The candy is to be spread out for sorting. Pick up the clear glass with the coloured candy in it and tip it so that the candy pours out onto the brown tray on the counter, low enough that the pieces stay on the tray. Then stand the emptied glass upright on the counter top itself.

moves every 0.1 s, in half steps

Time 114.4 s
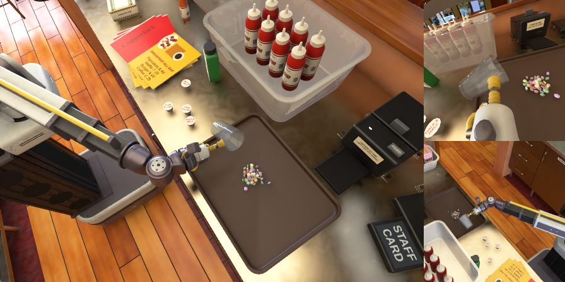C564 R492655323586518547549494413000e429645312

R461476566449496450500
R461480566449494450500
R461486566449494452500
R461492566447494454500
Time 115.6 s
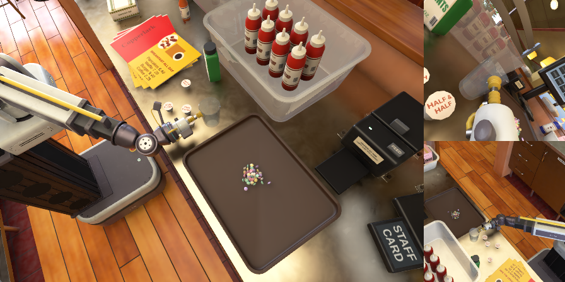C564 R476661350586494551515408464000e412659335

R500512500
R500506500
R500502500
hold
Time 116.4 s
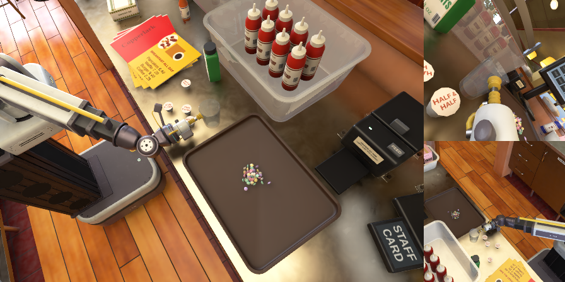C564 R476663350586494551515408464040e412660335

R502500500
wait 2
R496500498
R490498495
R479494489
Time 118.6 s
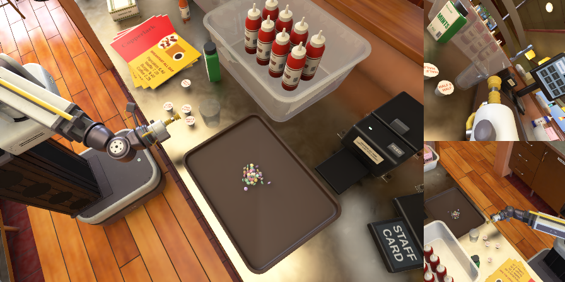C564 R462648342586494551515408464040e398648329

hold
hold
hold
hold
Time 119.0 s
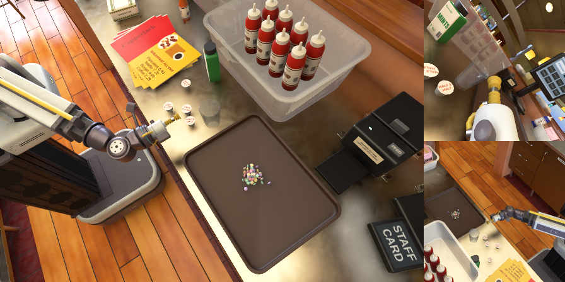C564 R462648342586494551515408464040e398648329

done
